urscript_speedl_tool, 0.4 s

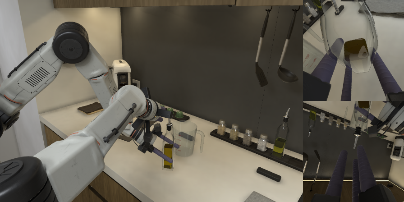R 48 354 790, 47 48 74, -64 77 -9, 28. L 85 560 843, 84 51 -18, -21 0 -98, 67. Camera 657, 0 35 94, 100 0 0

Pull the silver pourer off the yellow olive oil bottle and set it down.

speedl(in_tool([0.004, 0.007, 0.123, 0.01, -0.02, 0.00]), a=5) # right
rq_move(206) # right
speedl(in_tool([0.000, -0.001, 0.001, 0.00, 0.00, 0.00]), a=5) # left
rq_move(130) # left
